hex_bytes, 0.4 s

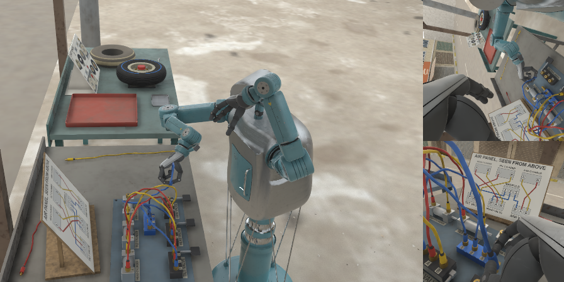R -92 1163 1676, 13 85 -52, -97 -1 -26, 3, tips 17 34 106, 20 58 108, 7 46 63. L 83 761 1462, -52 81 -27, 38 -6 -92, 96, tips 15 12 123, 21 -106 124, 4 -106 125. Base. Camera 2153, 3 49 87, 100 -7 0

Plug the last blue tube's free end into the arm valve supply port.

80A83A9CC801B6A855FFF7FC8177F17FC7F37F4800800800800800800800800800000800800800800800800800800800800800800
